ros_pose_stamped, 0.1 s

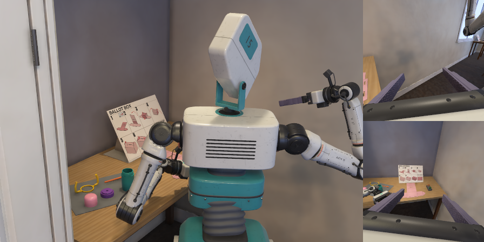R 337 -291 451, 70 62 -37, 65 -76 -4, 128. L 329 31 103, 31 -92 -25, -92 -35 17, 128. Base. Camera -1276 128 913, 94 3 -33, 4 -100 2
right_pose: {position: {x: 0.3366, y: -0.2909, z: 0.4506}, orientation: {x: -0.779, y: -0.279, z: -0.521, w: 0.209}}
right_gripper: {position: 0.1280}
left_pose: {position: {x: 0.3289, y: 0.0309, z: 0.1027}, orientation: {x: 0.678, y: -0.404, z: 0.466, w: 0.401}}
left_gripper: {position: 0.1280}
base: {forward: 0.0000, left: 0.0000, turn_left: 0.000}

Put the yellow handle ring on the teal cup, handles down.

right_pose: {position: {x: 0.3368, y: -0.2897, z: 0.4507}, orientation: {x: -0.779, y: -0.279, z: -0.521, w: 0.209}}
left_pose: {position: {x: 0.3286, y: 0.0308, z: 0.1027}, orientation: {x: 0.678, y: -0.403, z: 0.466, w: 0.400}}
base: {forward: 0.0027, left: 0.0000, turn_left: 0.088}
